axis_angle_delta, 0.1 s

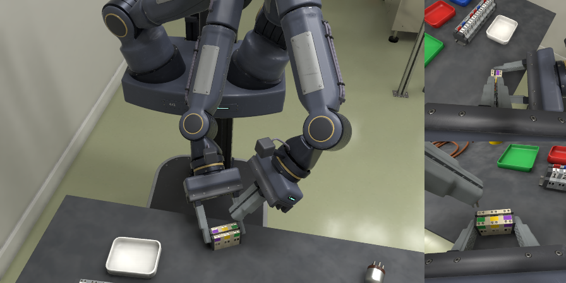R 599 100 22, 77 31 -56, 38 -93 0, 60. L 600 125 95, 26 -63 -73, -92 -39 0, 3. Camera 1098 126 734, -73 -7 -68, -10 99 0

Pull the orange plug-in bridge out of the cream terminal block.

right position: 0.0 0.0 -0.2; rotation: -0.36 0.88 -0.30 0.2; gripper: 8.0
left position: -0.1 0.2 1.4; rotation: 0.68 -0.73 -0.06 0.2; gripper: 0.0
